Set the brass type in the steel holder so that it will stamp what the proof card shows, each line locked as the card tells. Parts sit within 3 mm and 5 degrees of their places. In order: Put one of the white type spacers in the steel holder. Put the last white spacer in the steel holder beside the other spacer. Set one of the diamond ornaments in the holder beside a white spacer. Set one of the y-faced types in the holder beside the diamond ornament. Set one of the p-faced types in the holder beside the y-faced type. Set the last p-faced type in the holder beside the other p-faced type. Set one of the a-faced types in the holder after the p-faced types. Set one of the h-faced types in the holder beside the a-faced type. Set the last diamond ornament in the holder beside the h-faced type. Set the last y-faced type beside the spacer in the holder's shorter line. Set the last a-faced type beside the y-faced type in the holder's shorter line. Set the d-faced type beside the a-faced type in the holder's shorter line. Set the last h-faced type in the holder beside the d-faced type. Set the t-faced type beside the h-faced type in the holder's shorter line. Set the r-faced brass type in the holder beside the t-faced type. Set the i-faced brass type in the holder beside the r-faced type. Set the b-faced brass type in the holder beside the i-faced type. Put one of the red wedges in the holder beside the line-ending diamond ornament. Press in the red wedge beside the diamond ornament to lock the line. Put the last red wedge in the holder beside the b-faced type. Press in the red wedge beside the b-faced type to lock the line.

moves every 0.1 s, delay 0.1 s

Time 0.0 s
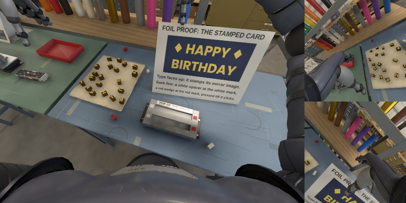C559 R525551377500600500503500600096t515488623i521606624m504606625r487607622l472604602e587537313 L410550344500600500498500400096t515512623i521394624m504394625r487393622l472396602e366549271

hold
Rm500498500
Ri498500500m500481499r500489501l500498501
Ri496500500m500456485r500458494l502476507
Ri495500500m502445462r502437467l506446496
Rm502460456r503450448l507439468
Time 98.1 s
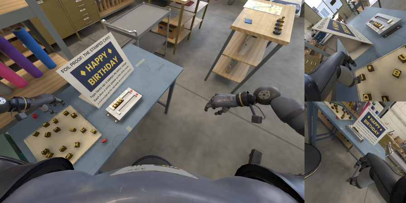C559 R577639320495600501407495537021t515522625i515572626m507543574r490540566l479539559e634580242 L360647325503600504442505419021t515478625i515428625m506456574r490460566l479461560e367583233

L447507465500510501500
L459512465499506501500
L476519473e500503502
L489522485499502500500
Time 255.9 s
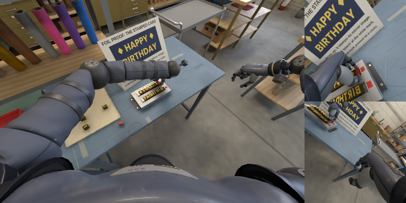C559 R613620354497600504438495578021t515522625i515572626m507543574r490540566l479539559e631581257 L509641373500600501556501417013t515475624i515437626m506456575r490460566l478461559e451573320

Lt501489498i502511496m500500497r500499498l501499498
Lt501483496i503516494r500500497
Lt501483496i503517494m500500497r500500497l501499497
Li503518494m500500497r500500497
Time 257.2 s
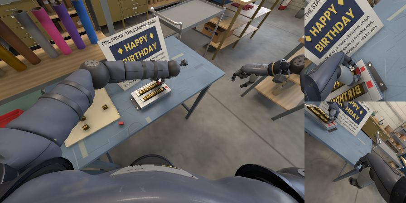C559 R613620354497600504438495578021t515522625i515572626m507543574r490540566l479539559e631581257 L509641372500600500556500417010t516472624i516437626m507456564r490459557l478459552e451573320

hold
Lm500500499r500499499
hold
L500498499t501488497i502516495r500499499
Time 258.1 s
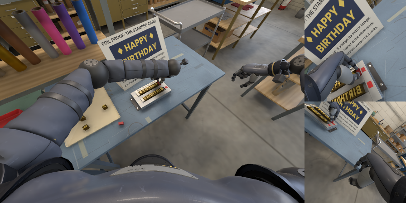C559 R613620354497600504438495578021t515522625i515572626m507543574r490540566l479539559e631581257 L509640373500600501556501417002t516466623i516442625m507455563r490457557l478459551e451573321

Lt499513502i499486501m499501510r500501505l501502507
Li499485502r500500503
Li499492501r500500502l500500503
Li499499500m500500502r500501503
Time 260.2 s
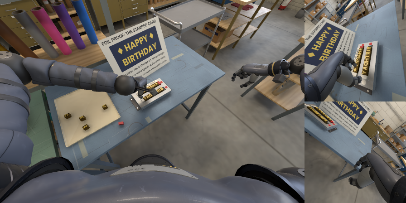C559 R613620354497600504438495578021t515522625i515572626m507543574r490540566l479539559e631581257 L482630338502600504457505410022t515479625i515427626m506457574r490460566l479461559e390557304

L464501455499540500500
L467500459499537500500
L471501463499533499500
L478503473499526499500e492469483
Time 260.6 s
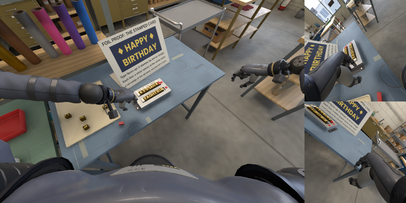C559 R613620354497600504438495578021t515522625i515572626m507543574r490540566l479539559e631581257 L468630319503600502416504446022t515479625i515427626m506457574r490460566l479461559e375547287

L483506481500519500500e500473494
L485508484500516501500e497488493
L486510485499515500500e493503489
L489515488499511500500e495513493
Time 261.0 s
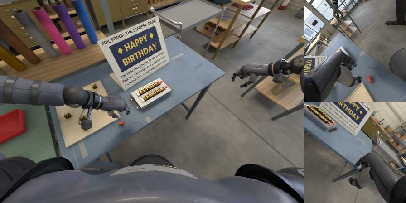C559 R613620354497600504438495578021t515522625i515572626m507543574r490540566l479539559e630581257 L461632309504600501404505473022t515479625i515427626m506457574r490460566l479461559e372541282

L493519493500507500500e498515499
L497517497500504500500e500513502
L500512499e500510502
L501506500
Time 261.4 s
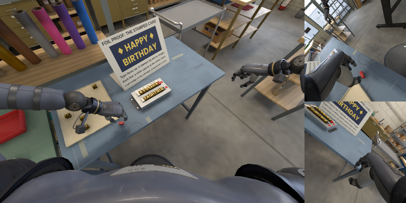C559 R613620354497600504438495578021t515522625i515572626m507543574r490540566l479539559e631581257 L458639307505600501402505482022t515479625i515427626m506457574r490460566l479461559e372547282

hold
hold
hold
hold
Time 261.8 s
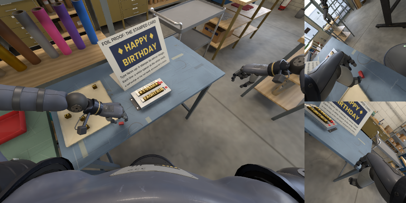C559 R613620354497600504438495578021t515522625i515572626m507543574r490540566l479539559e631581257 L459640307505600501402505482022t515479625i515427626m506457574r490460566l479461559e372547282

L498502501
L497504501500499500500e497505496
L497508501e497510496
L497512501e500511500
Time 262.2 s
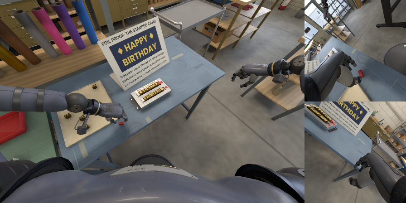C559 R613620354497600504438495578021t515522625i515572626m507543574r490540566l479539559e631581257 L458642307505600501402505481022t515479625i515427626m506457574r490460566l479461559e371549281

Re500500500 L499515500e500513501
L500515500e501515500
L500510500
hold
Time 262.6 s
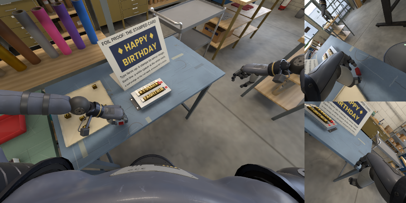C559 R613620354497600504438495578021t515522625i515572626m507543574r490540566l479539559e631581257 L457648307505600500402505481022t515479625i515427626m506457574r490460566l479461559e371554281

hold
hold
Lt500494500i500506500
hold
Lt500494500i500507500
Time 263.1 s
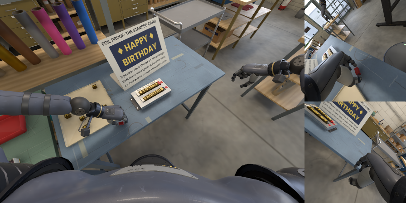C559 R613620354497600504438495578021t515522625i515572626m507543574r490540566l479539559e631581257 L457648307505600501402505481015t515474625i515432626m506457574r490460566l479461559e371554281

Lt500495500i500507500
Lt500495500i500507500
Lt500497499i500505499
Lt501490497i502511496m500500498r500500498l500500499
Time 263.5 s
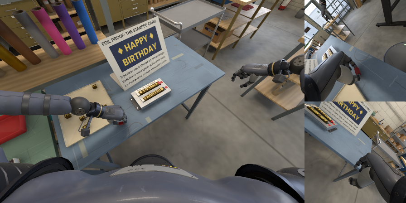C559 R613620354497600504438495578021t515522625i515572626m507543574r490540566l479539559e631581257 L457648307505600501402505481011t515472625i515436626m506457574r490460566l479461559e371554281

Lt502483494i503517493m500500497r500500497l501500497
L500491500t502480493i503518493m500500497
L500475500t502480494m500500497r500500497l501499497e491499482
L501464500m500500497r500500497e487502474
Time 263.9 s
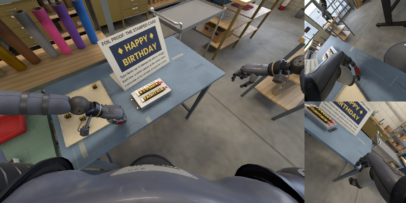C559 R613620354497600504438495578021t515522625i515572626m507543574r490540566l479539559e631581256 L457643307505600501402505481010t515471624i515437625m506456571r490460563l479460556e369554278

L501462501500498500500m500500497l500500498e488500476
L504470509500493500500m500500497r500500497l500500498e495499489
L510482522500484500500e504499507
L515492530500477501500m500500497r500499497l500499498e509500520
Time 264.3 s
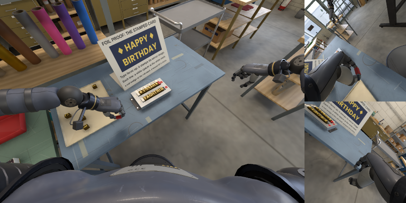C559 R613620354497600504438495578021t515522625i515572626m507543574r490540566l479539559e631581257 L459630312505600501405505469010t515471624i515437625m506456567r490460559l479460554e368554274

L519497533500474500500e513505526
L520499533500473500500m500500497l500499498
L524500535500470500500r500499499
L531500541501465500500
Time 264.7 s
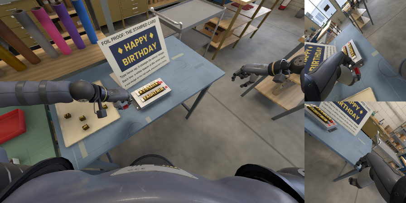C559 R613620354497600504438495578021t515522625i515572626m507543574r490540566l479539559e631581257 L468629326503600502425504434010t515471624i515437625m506456564r490459557l478459552e375558287

L537500544501461500500m500499499r499499499
L542499543501459500500e557525552
L545500540501458500500e569521551
L547500537501459500500r500499499
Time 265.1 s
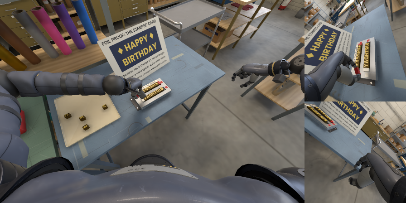C559 R613620354497600504438495578021t515522625i515572626m507543574r490540566l479539559e631581257 L485630345502600503474504403010t515471624i515437625m506455563r490458556l478459551e398568308

L549500533501459501500
L551500530501459501500
L550502525501461501500e590512516
L546505520500465501500e584508506
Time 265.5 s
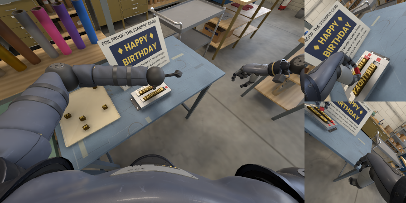C559 R613620354497600504438495578021t515522625i515572626m507543574r490540566l479539559e631581257 L505630358499600504533504406010t515471624i515437625m506455563r490457556l478459551e434576319

L536507513500474501500
L521510506500484501500
L508511502501493500500
L501509501501498500500
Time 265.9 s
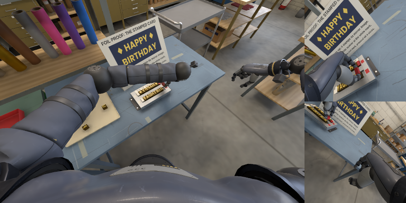C559 R613620354497600504438495578021t515522625i515572626m507543574r490540566l479539559e630581257 L515633362497600504557505418010t515471624i515437625m506455563r490457556l478459551e453578319

L500505500
L500502500
hold
hold
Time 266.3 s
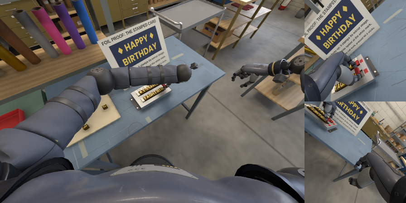C559 R613620354497600504438495578021t515522625i515572626m507543574r490540566l479539559e630581257 L516635362497600504557505418010t515471624i515437625m506455563r490457556l478459551e454579318

hold
hold
L501503499
L502506499
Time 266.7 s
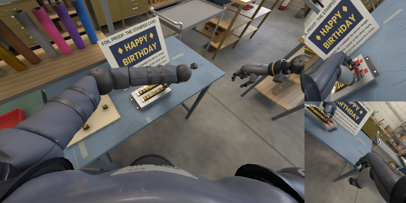C559 R613620354497600504438495578021t515522625i515572626m507543574r490540566l479539559e631581257 L516635362497600504557505418010t515471624i515437625m506455563r490457556l478459551e454579318

L502509499
L500509499
L500507500
L499505500
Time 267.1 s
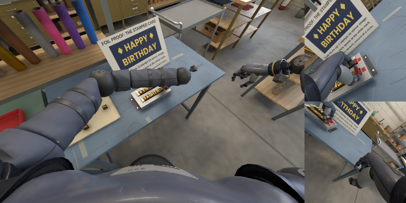C559 R613620354497600504438495578021t515522625i515572626m507543574r490540566l479539559e631581257 L516639362497600504557505418010t515471624i515437625m506455563r490457556l478459551e455581317

L500505500
L500506500
hold
hold
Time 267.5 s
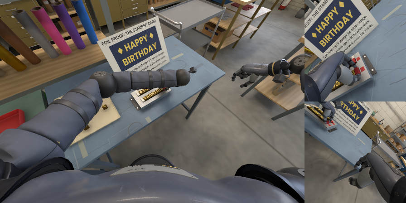C559 R613620354497600504438495578021t515522625i515572626m507543574r490540566l479539559e631581257 L516641362497600504557505418010t515471624i515437625m506455563r490457556l478459551e455582317

hold
Lt501490498i502509498
Lt500501500i500501500
Lt500502500i500499500
Lt500503500i500498500
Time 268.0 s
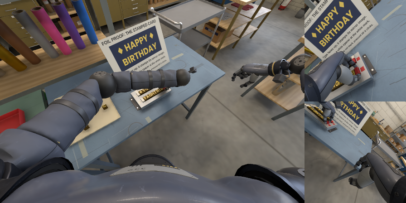C559 R613620354497600504438495578021t515522625i515572626m507543574r490540566l479539559e631581257 L516641362497600504557505418011t515471624i515435626m506455563r490457556l478459551e455582317

Lt500504500i500497499
Lt500505500i500496499m500500502r500501502l500501502
L500501499t500506501i500497500m500500506r500503503l501503503
Lt500506501r500502506l500502505
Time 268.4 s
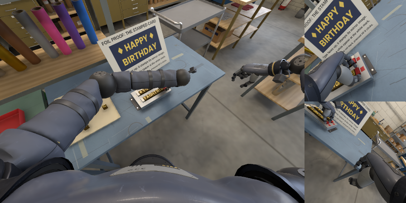C559 R613620354497600504438495578021t515522625i515572626m507543574r490540566l479539559e631581257 L516641362497600504557505418016t515474624i515431625m506455564r490458557l478459552e455582317

L500499500m500500506r500501504
L500495500t500505500r500500503l500500502
L499492500499500499500t500504500r500500502l501500502
L498492501497500498500t500499500m500500502r500500502
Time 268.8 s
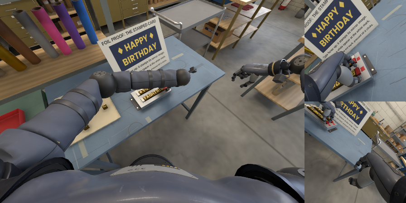C559 R613620354497600504438495578021t515522625i515572626m507543574r490540566l479539559e631581257 L516640362498600504557505418021t515479624i515430625m507456571r490460562l478461556e455582317

L498494501497500498500r500500502l501500502
Lt500497500m500500502r500500502l500500502
Lr500500502
Lm500501501
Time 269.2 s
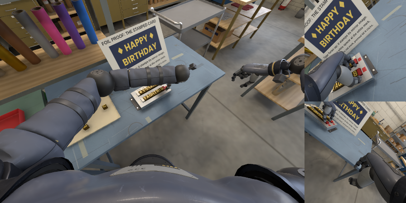C559 R613620354497600504438495578021t515522625i515572626m507543574r490540566l479539559e631581257 L516638362500600501557501418020t515478625i515430625m507456573r490460564l479461559e454581318

Lm500501501
Lt500492500i500509500
Lt500488500i500512500
Lt500488500i501512500
Lt501495499i501505499
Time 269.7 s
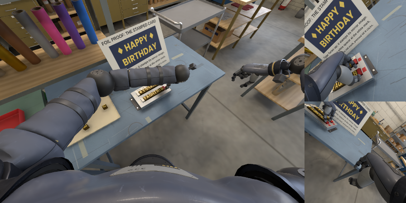C559 R613620354497600504438495578021t515522625i515572626m507543574r490540566l479539559e631581257 L516638362500600501557501418006t515468625i515439626m507457574r490460566l478461559e454581318

L500500500t500498500i500503500
Lt500497499i500505499
Lt501490497i502511496m500500497r500499498l501499498
Lt500498499i500502499m499500500r500500501l501500500
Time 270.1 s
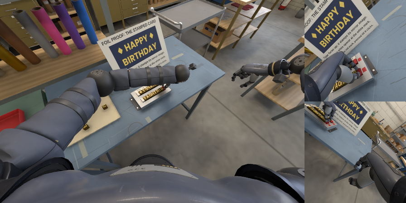C559 R613620354497600504438495578021t515522625i515572626m507543574r490540566l479539559e631581257 L516638362500600501557501418000t515463624i516445625m507457574r490460566l478461559e454581318

L500501500t499502501i499495501m500500501r500500501l500500501
L500504500i499495502
L500506500
L499507500e501500500
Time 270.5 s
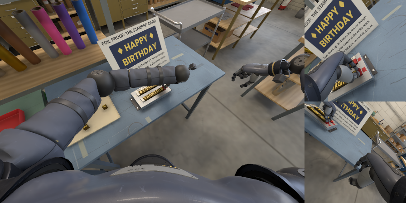C559 R613620354497600504438495578021t515522625i515572626m507543574r490540566l479539559e631581257 L516639362500600501557501418000t515463624i516444625m507457574r490460566l478461560e454581317

L499509499499500500500t501500500
L499512499i500499500
L499513500
L500513499
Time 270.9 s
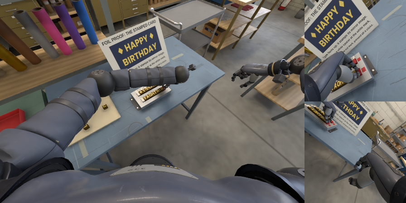C558 R613620354497600504438495578021t515522625i515572626m507543574r490540566l479539559e631581258 L516639363500600502557501418000t514464624i516445625m507457574r490460566l478461560e454581318

Li499497501
Lt501499500
Lt501497499i500501500
L499509499t501498499i500499500
L499503499t501504500i499493500
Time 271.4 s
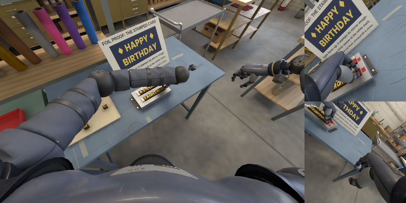C558 R613620354497600504438495578021t515522625i515572626m507543574r490540566l479539559e631581258 L516639363500600502557501418000t514464624i516444625m507457574r490460566l478461560e454581318

L499499500t501511501i499487501
L499498500t500513501i499486501
L499497499i499488501
L500497499i500496500
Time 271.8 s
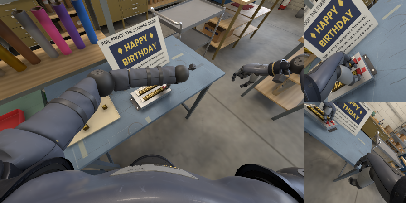C559 R613620354497600504438495578021t515522625i515572626m507543574r490540566l479539559e631581257 L516638362500600500557500418017t515476625i515430626m507457574r490460566l478461560e454581318

hold
hold
L500501500
L500502500
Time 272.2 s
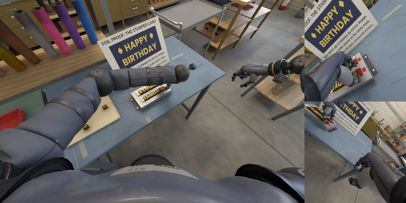C559 R613620354497600504438495578021t515522625i515572626m507543574r490540566l479539559e631581257 L516638362500600500557500418019t515477625i515429626m507457574r490460566l478461560e454581318

L500504500
L500506500
L500507500
L500506500
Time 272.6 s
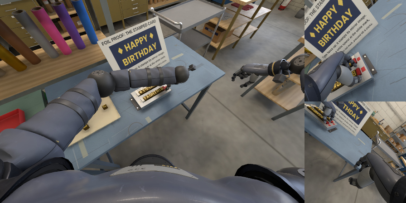C559 R613620354497600504438495578021t515522625i515572626m507543574r490540566l479539559e631581257 L516640362500600500557500418019t515477625i515429626m507457574r490460566l478461560e454582317

L500504499
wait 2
Lt500501500
hold
Lt500494500i499505500
hold
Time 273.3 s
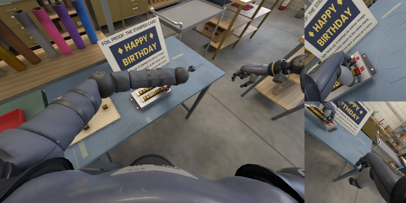C559 R613620354497600504438495578021t515522625i515572626m507543574r490540566l479539559e631581257 L516641362500600500557500418018t515476625i515429626m507457574r490460566l478461560e454582317

Li500506500
Lt500494500i501506500
Lt500494500i500502500
Lt500497499i500504499
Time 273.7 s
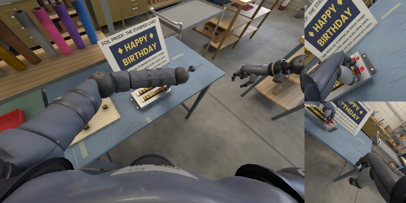C559 R613620354497600504438495578021t515522625i515572626m507543574r490540566l479539559e631581257 L516641362500600500557500418011t515472625i515434626m507457574r490460566l478461560e454582317

Lt501490497i502511497m500500498r500500498l501500498
Lt502485495i503517495m500500497r500500497l501500497
Lt502482494i503518494m500500497r500500497
Lt502482494i503519494m500500497r500500497l501500497
Lm500500497r500500497
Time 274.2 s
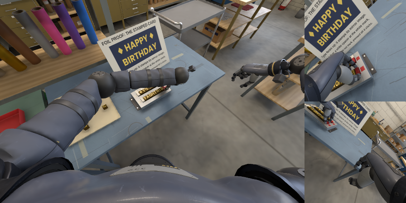C559 R613620354497600504438495578021t515522625i515572626m507543574r490540566l479539559e631581257 L516641362500600500557500418009t515470624i515436625m507457571r490460563l479461557e454582317

Lm500500497r500500497l500500498
Lm500500497r500500497l500500498
L500501500
L500499500i502518494m500500497r500499497l500499498
L500497500
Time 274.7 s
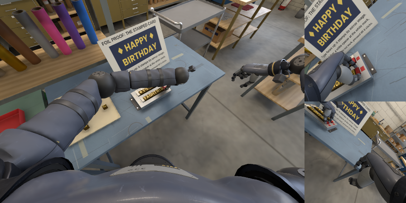C559 R613620354497600504438495578021t515522625i515572626m507543574r490540566l479539559e631581257 L516641362500600500557501418009t515470624i515436626m507456567r490460559l479461553e454582317

L499496500m500500497l500499498
L499495500
Lm500499498r499499499l500499499
hold
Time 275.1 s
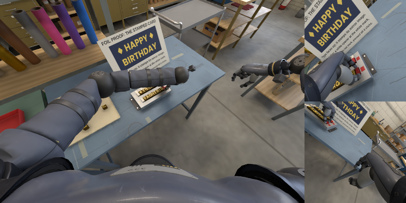C559 R613620354497600504438495578021t515522625i515572626m507543574r490540566l479539559e630581257 L516640362500600500557500418009t515470624i515437625m507456564r490459557l478459551e454582317

hold
Lt501489496i502511496r500498499l500499500
Lt501488496i502512496
Lt501487496
Lt501490497i502510497m500500501r500500501
Lt500499499i500501499m499501505l500500502
Lt499509501i499490501m500503506r500501505l501501504
Lt499513501i499487501m499499507r500502505l501502505
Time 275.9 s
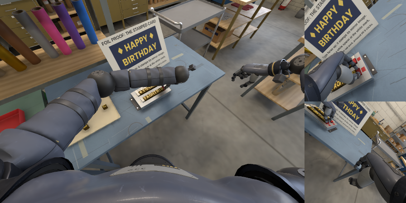C559 R613620354497600504438495578021t515522625i515572626m507543574r490540566l479539559e631581257 L516640362500600500557501418001t516465623i516441624m506456566r490457557l478458552e454582317

Lt499515501i499485501m500500506r500501504
Lt499508500i499493500r500500502
Lt500502500i500498500m500500502r500500502l500500502
Li500501500m500500502r500500502
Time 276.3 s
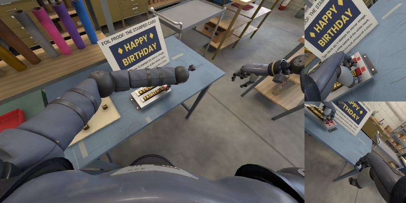C559 R613620354497600504438495578021t515522625i515572626m507543574r490540566l479539559e631581257 L516640362500600500557500418022t515479624i515427625m506457573r490458562l479460557e454582317

L500494500501500501500r500500502l500500502
L501485500503500502500m500500501r500500502
L500478499504500502500e499488504
L496476499r500501501l501501501e495487505
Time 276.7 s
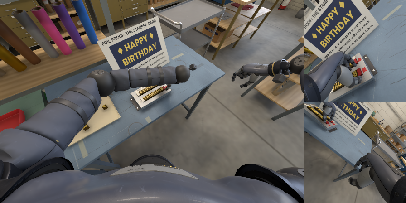C559 R613620354497600504438495578021t515522625i515572626m507543574r490540566l479539559e631581257 L516636362498600503557504418021t515478624i515428625m506457574r490459565l478460559e454579318

L483478499500501500500r500501501e481488506
L466481500500503500500e462490506
L448481499500505500500e444490504
L436480498499506500500e431489498
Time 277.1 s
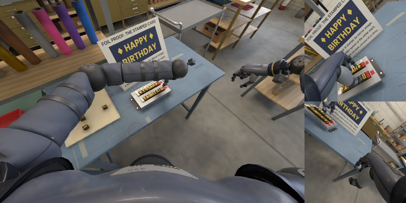C559 R613620354497600504438495578021t515522625i515572626m507543574r490540566l479539559e630582257 L506627362497600505554505416021t515478624i515428625m506457574r490460566l479461560e438575320

L430478498499506500500e426486491
L429478497500506500500e427483484
L429478497500507500500e428483476
L429479498499507500500e430483468
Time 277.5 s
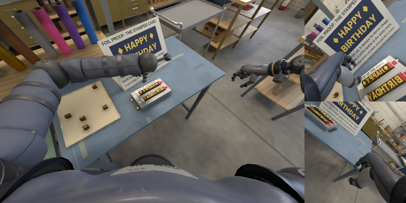C559 R613620354497600504438495578021t515522625i515572626m507543574r490540566l479539559e631581257 L477618361498600505546505412021t515478624i515428625m506457574r490460566l479461560e407568313

L429479498499506500500e436482462
L429479498500506501500e441482456
L432479498500506501500e447484452
L437480497500506500500e457485452
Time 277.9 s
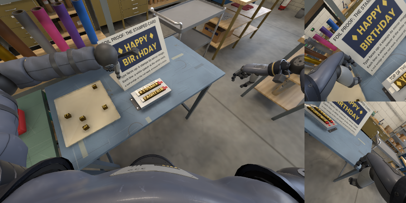C559 R613620354497600504438495578021t515522625i515572626m507543574r490540566l479539559e631581257 L446608360498600505537505407021t515478624i515428625m506457574r490460566l479461560e381561295

L451485498499505500500
L470490499500503500500
L487496500
L496499501
